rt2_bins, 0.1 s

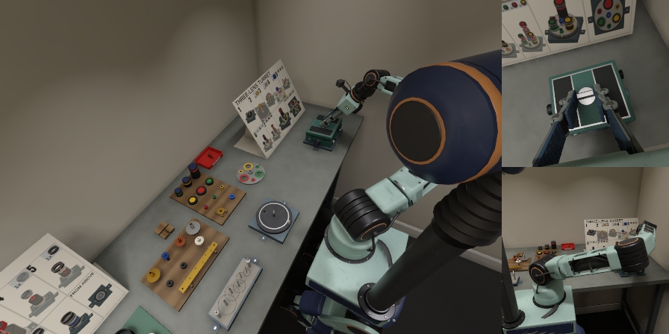R 290 -495 106, 55 -3 -84, 0 -100 4, 31. Base. Camera 50 408 809, 42 -53 -74, -84 -53 -10

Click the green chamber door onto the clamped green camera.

0 127 127 128 128 128 128 255 128 128 128
